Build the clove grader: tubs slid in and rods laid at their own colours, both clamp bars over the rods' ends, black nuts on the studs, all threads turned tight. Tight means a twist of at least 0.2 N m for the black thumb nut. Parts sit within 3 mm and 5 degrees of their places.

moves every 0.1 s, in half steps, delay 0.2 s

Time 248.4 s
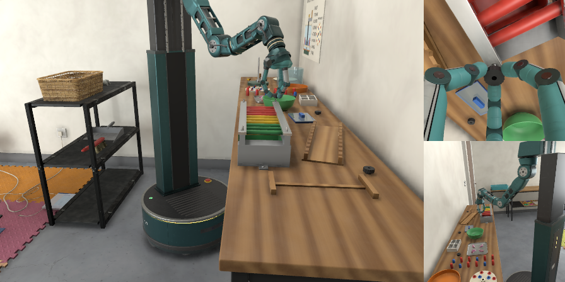C519 R558557536500600500455500589021t500481652i516509652m483510652e509518601

R500512500
R500508500500520500500
R500504500500562500500
R500502500502592501500
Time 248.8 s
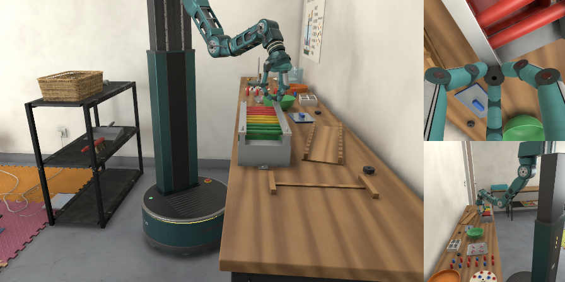C519 R558560537500600500456500590021t500481651i516509652m483510652e510518602

R500502500502604501500
R500502500499606502500
R500502500499606502500
R501502498499602502500
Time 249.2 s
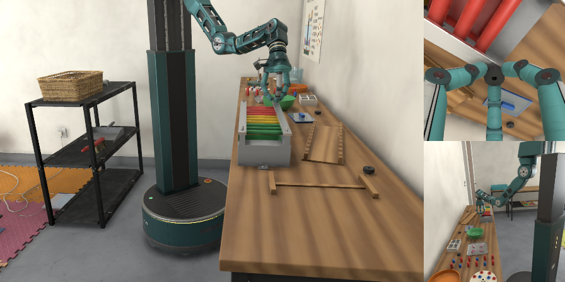C519 R558560537501600501521499598021t500481652i516509652m483510652e517511600

R501500498500594500500
R501500498500584500500
R501500498500554500500t500509496i488492494m511492494
R498500499500522500500i488492494m511492495
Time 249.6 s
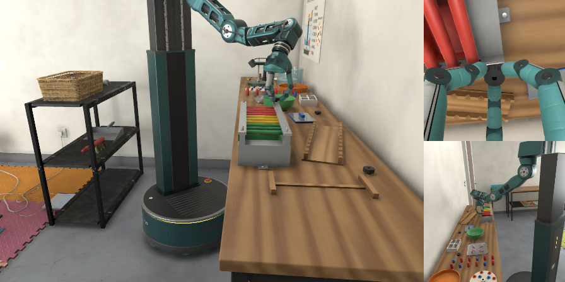C519 R558560537500600500581500559021t500481651i516509652m483510652e526497592

Ri488492494m511492495
Ri488492493m511492494
Rt500507497i490493495m509494495
R500500500500494500500t500503499i496497498m504498498
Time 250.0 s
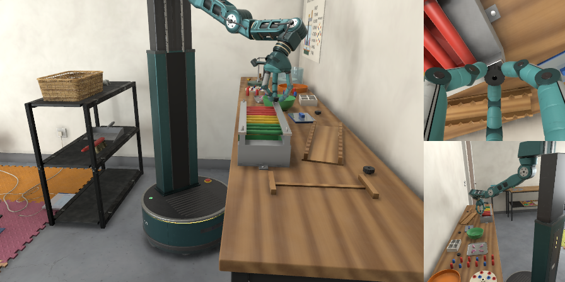C519 R558560537500600500589500545021t500481651i516510652m483510652e527493591

R500498500500490500500t500499500i501500500m499500500
R500498500500488500500t500499500
R500498500500488500500t500498500i501501500m499501500
R513498500500488500500t500498500i502501500m498501500
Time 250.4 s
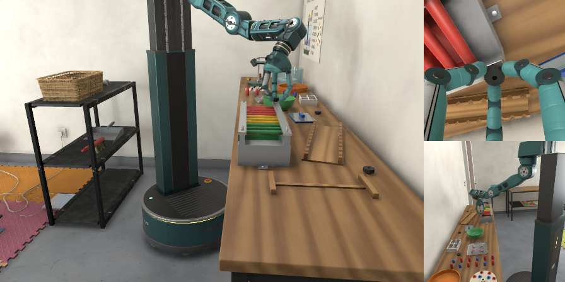C519 R558559536500600500586500551025t500480652i518510652m482511652e526496592

R524498504500486500500t500496500i503502500m497502500
R514498515500486500500
R499502529500488500500
R502502539500488500500t500504498
